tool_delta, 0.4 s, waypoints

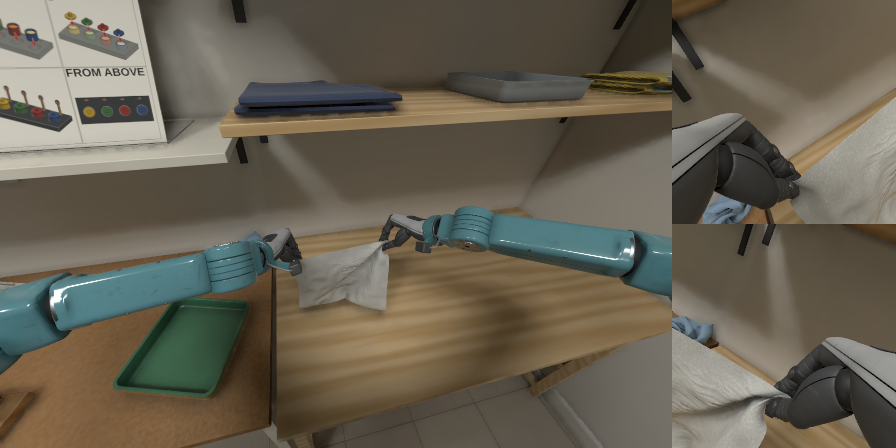R 129 410 434, -39 91 12, -32 -26 91, 0, tips 17 42 125, 22 51 126, 7 46 124. L -97 409 384, 30 92 27, 9 26 -96, 0, tips 12 -41 124, 21 -46 124, 4 -47 125. Base. Head -12 38. Camera 632, 0 62 79, 100 0 0

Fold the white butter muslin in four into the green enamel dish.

R497463519498500500501t501530485i496477489m498493495 L498537520502500500500t507470485i497517491m501510494 B500500500 E499500
